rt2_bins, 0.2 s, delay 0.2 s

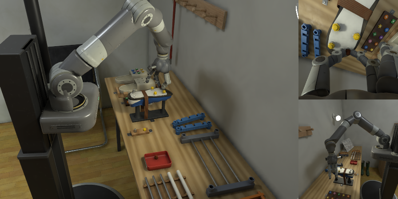R 497 397 191, 0 0 -100, -53 85 0, 10, tips 0 -18 175, 30 98 175, 0 15 177, -30 98 175. Base. Camera 305 -910 937, 8 84 -54, 100 -8 2

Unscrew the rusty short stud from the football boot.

0 129 128 128 127 128 205 255 128 128 128 128 128 128 128 128 128 128 128 128 128 128 128
